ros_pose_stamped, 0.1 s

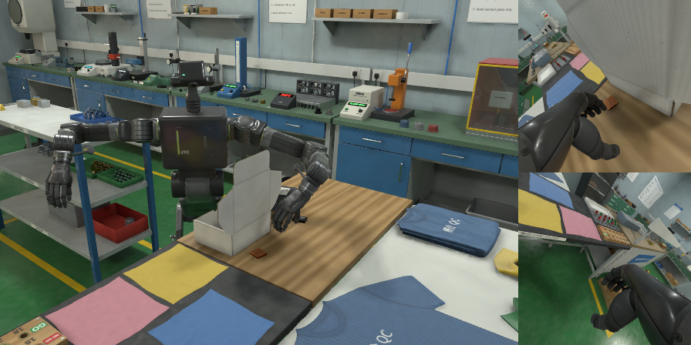R 374 -457 976, 9 0 -100, 100 5 9, 58, tips 15 10 124, 21 83 126, 4 83 125, -13 84 121, -27 86 109. L 496 350 922, -11 -6 -99, -46 89 0, 70, tips 15 -4 125, 21 -90 126, 4 -90 125, -13 -90 122, -27 -90 109. Base. Camera 1871 147 1659, -93 7 -36, 7 100 1
right_pose: {position: {x: 0.3736, y: -0.4574, z: 0.9761}, orientation: {x: 0.690, y: 0.723, z: 0.031, w: 0.031}}
right_gripper: {position: 0.0584}
right_thumb: {thumb_x: 0.0146, thumb_y: 0.0098, thumb_z: 0.1242}
right_index: {index_x: 0.0214, index_y: 0.0831, index_z: 0.1256}
right_middle: {middle_x: 0.0043, middle_y: 0.0834, middle_z: 0.1250}
right_ring: {ring_x: -0.0129, ring_y: 0.0836, ring_z: 0.1214}
right_little: {little_x: -0.0274, little_y: 0.0857, little_z: 0.1094}
left_pose: {position: {x: 0.4958, y: 0.3503, z: 0.9218}, orientation: {x: 0.236, y: -0.970, z: 0.015, w: 0.060}}
left_gripper: {position: 0.0702}
left_thumb: {thumb_x: 0.0147, thumb_y: -0.0043, thumb_z: 0.1246}
left_index: {index_x: 0.0211, index_y: -0.0895, index_z: 0.1256}
left_middle: {middle_x: 0.0039, middle_y: -0.0895, middle_z: 0.1250}
left_ring: {ring_x: -0.0126, ring_y: -0.0900, ring_z: 0.1217}
left_little: {little_x: -0.0269, little_y: -0.0895, little_z: 0.1090}
base: {forward: 0.0000, left: 0.0000, turn_left: 0.000}

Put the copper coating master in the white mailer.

right_pose: {position: {x: 0.3733, y: -0.4567, z: 0.9766}, orientation: {x: 0.690, y: 0.723, z: 0.030, w: 0.032}}
right_gripper: {position: 0.0586}
right_thumb: {thumb_x: 0.0147, thumb_y: 0.0093, thumb_z: 0.1242}
right_index: {index_x: 0.0215, index_y: 0.0829, index_z: 0.1256}
right_middle: {middle_x: 0.0035, middle_y: 0.0840, middle_z: 0.1255}
right_ring: {ring_x: -0.0128, ring_y: 0.0832, ring_z: 0.1214}
right_little: {little_x: -0.0279, little_y: 0.0857, little_z: 0.1094}
left_pose: {position: {x: 0.5001, y: 0.3446, z: 0.9213}, orientation: {x: 0.236, y: -0.970, z: 0.016, w: 0.060}}
left_gripper: {position: 0.0700}
left_thumb: {thumb_x: 0.0148, thumb_y: -0.0044, thumb_z: 0.1246}
left_index: {index_x: 0.0210, index_y: -0.0897, index_z: 0.1256}
left_middle: {middle_x: 0.0040, middle_y: -0.0897, middle_z: 0.1250}
left_ring: {ring_x: -0.0125, ring_y: -0.0902, ring_z: 0.1217}
left_little: {little_x: -0.0273, little_y: -0.0916, little_z: 0.1083}
